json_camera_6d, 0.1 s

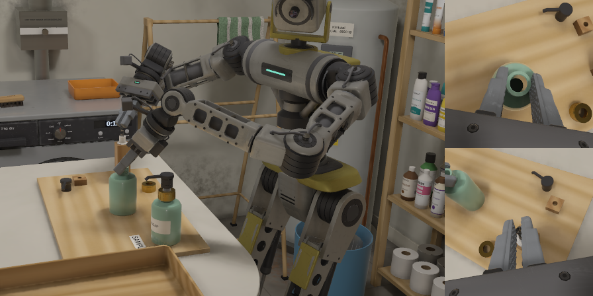R -255 -67 1660, -41 84 -35, -85 -20 49, 8. L -229 41 1495, -64 68 36, 20 -30 93, 26. Base. Camera 653, 4 -95 -32
{"right": {"position": [-0.255, -0.067, 1.660], "rotation": [-0.342, -0.497, -0.798, -0.847, -0.204, 0.490], "gripper": 0.008}, "left": {"position": [-0.229, 0.041, 1.495], "rotation": [-0.744, -0.666, -0.057, 0.200, -0.303, 0.932], "gripper": 0.026}, "base": [0.000, 0.000, 0.000]}

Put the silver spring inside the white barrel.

{"right": {"position": [-0.255, -0.062, 1.662], "rotation": [-0.342, -0.496, -0.798, -0.847, -0.204, 0.490], "gripper": 0.005}, "left": {"position": [-0.229, 0.042, 1.495], "rotation": [-0.745, -0.664, -0.058, 0.201, -0.307, 0.930], "gripper": 0.017}, "base": [0.000, 0.000, 0.000]}
